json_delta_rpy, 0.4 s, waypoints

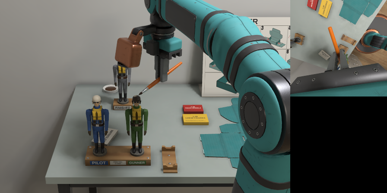R 475 -178 240, 0 1 -100, -100 2 0, 10. Base. Camera -282 534 718, 67 -58 -46, -65 -76 0

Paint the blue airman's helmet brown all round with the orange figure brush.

{"arm": {"position": {"x": -3.6, "y": 25.5, "z": 31.5}, "rotation": {"roll": -20.3, "pitch": 0.5, "yaw": 0.0}, "grip": 0.00}}
